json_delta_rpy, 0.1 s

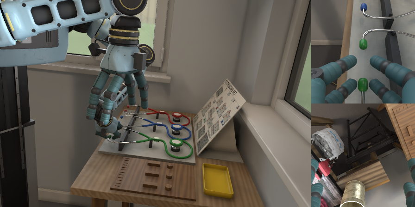R 535 -69 334, 0 0 -100, 0 100 0, 112, tips 19 -66 131, 19 66 131, -19 66 131, -19 -66 131. L 207 275 52, -33 63 -71, 88 47 0, 16, tips 18 16 131, 19 -16 131, -19 -16 131, -19 16 131. Base. Camera 868 -474 522, -49 81 -31, 83 54 9

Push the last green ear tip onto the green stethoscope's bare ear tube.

{"left": {"grip": 0.13, "thumb": {"thumb_x": 0.0, "thumb_y": -2.5, "thumb_z": 0.0}, "index": {"index_x": 0.0, "index_y": 3.1, "index_z": 0.0}, "middle": {"middle_x": 0.0, "middle_y": 2.6, "middle_z": 0.0}, "ring": {"ring_x": 0.0, "ring_y": -2.2, "ring_z": 0.1}}}
